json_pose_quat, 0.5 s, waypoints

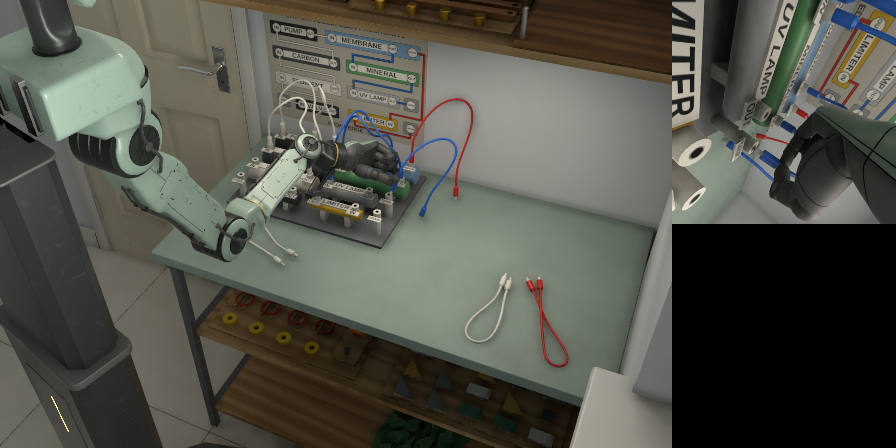R 778 -50 129, 32 -91 -27, 89 38 -23, 0, tips 25 46 130, 25 62 131, 8 54 76, -13 52 67. Base. Camera -414 -946 1249, 55 52 -65, 66 -75 -4
{"arm": {"position": [0.778, -0.050, 0.129], "rotation": [0.444, 0.379, 0.703, -0.407], "gripper": 0.000, "thumb": [0.025, 0.046, 0.130], "index": [0.025, 0.062, 0.131], "middle": [0.008, 0.054, 0.076], "ring": [-0.013, 0.052, 0.067]}, "base": [0.000, 0.000, 0.000]}

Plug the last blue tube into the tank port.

{"arm": {"position": [0.770, -0.045, 0.134], "rotation": [0.445, 0.379, 0.702, -0.407], "thumb": [0.025, 0.064, 0.119], "index": [0.029, 0.046, 0.120], "middle": [0.008, 0.055, 0.074], "ring": [-0.014, 0.053, 0.066]}}
